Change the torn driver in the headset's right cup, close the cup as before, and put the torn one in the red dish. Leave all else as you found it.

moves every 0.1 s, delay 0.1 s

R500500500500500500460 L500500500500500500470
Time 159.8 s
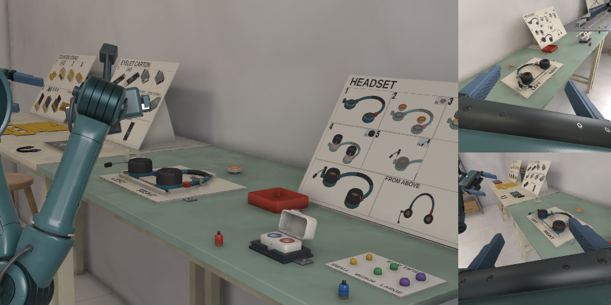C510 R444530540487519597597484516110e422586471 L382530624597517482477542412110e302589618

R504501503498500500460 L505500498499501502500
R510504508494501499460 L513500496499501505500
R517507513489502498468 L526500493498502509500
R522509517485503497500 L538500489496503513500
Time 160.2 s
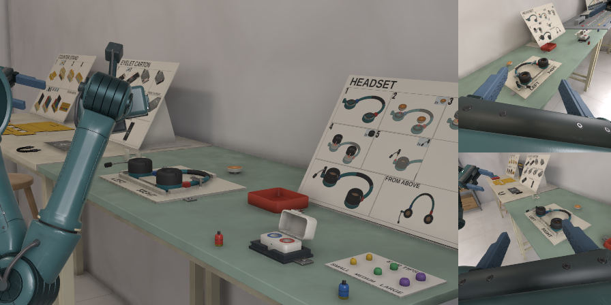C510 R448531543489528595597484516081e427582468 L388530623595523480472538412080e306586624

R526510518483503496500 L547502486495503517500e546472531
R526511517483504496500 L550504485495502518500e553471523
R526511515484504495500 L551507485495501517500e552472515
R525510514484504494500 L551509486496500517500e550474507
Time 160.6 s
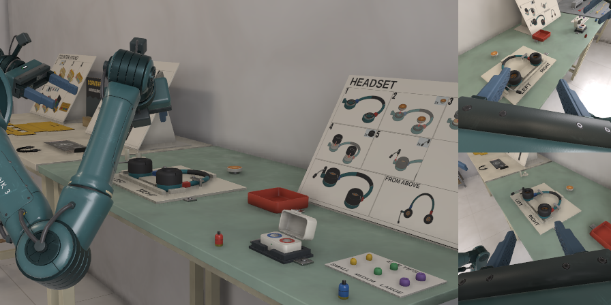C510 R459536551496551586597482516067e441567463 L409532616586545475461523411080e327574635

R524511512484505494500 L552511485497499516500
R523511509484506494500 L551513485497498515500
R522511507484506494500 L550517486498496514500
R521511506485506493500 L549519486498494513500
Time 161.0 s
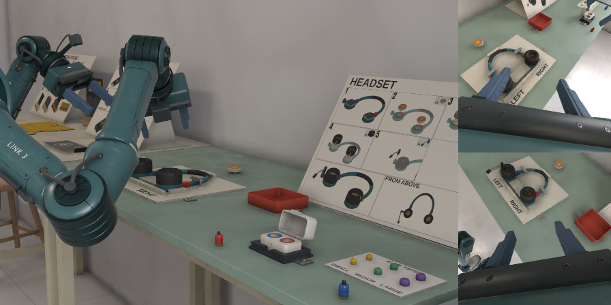C510 R469541556507571570596477513067e451547459 L432537610573563475460510409080e346563634

R520511504486506493500e513451496 L547520486498493512500e536484482
R519511501487507494500e512469505 L544520487499493510500e533486480
R517510499488507494500 L542522488499492509500e529487480
R514510499489506495500e512506521 L542524489499491508500e527486479
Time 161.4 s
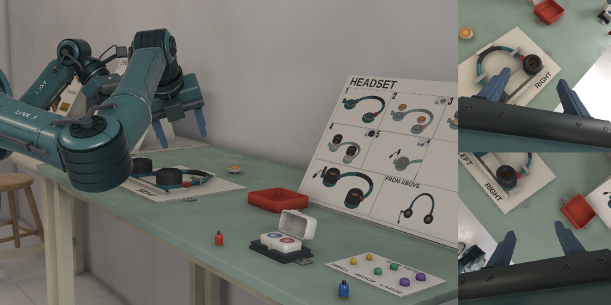C510 R478546556521582553595470509067e457534461 L451546605564574481469503405080e360556626

R510508499491505496500e509505517 L538523489500491507500e523486481
R505504500495503498500e505501509 L528518491500493505500e516486489
R501501500e502500503 L518511495500496502500e508489496
L508504498499498500500e503494500
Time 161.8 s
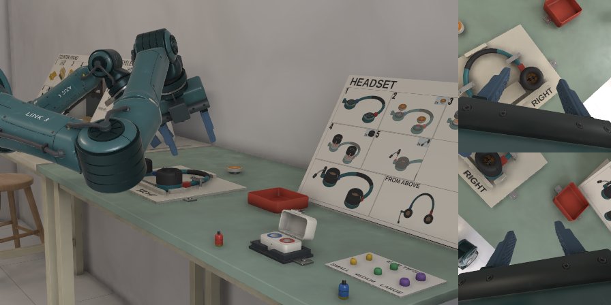C510 R480548556526586545594467507067e459536465 L464554602560579488479501402080e368550621

L502501499499499500500e501498500
L500500500e500501499
hold
hold
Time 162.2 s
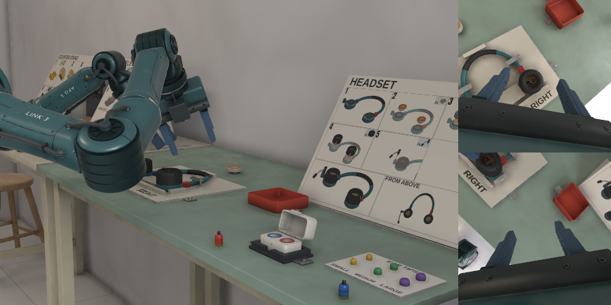C510 R480548556526586545594467507067e459535465 L464554601560579488480500402080e368550621

R500500500506519510500 L501507499
R500500500513539520500 L503515499
R500500500515547524500 L505524499
R500500500515547524500 L505528498
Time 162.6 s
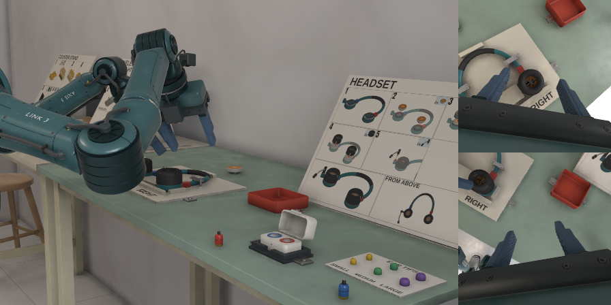C510 R480548556526585545591493460067e459537466 L466560601560579488480500402080e367552620

R500500500515547524500 L503527499
R500500500515547524500 L501524500
R500500500515547524500 L500520500
R500500500514544523500 L499515500
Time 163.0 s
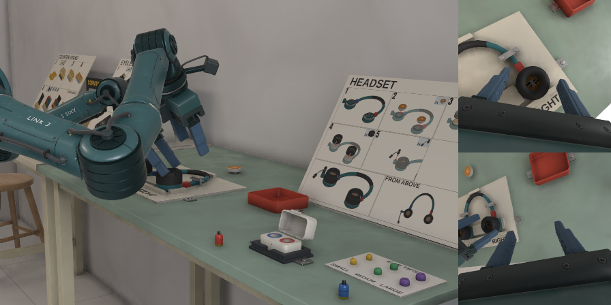C510 R480548556527586545539533414067e459539467 L466571601560579488480500402080e365557619

R500500500509527514500 L499509500
R500500500503509505500 L500503500
hold
hold
